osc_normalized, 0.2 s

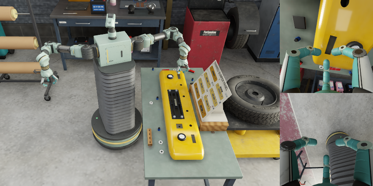R 61 -560 128, 0 0 -100, -61 79 0, 54, tips 0 -35 136, 30 17 136, -30 17 136. L 263 546 108, 0 -1 -100, 42 -91 1, 30, tips 0 23 133, 20 -12 133, -20 -11 133. Base. Camera 1785 -461 1382, -70 29 -65, 36 93 2

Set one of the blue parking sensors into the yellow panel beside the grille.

[0.001, 0.002, 0.001, 0.000, 0.000, 0.000, 0.23, 0.000, 0.000, 0.000, 0.000, 0.000, 0.000, 0.000, 0.000, 0.000, 0.047, 0.311, -0.104, 0.000, 0.000, 0.000, 0.57, 0.000, 0.000, 0.000, 0.000, 0.000, 0.000, 0.000, 0.000, 0.000, 0.000, 0.000, 0.000]
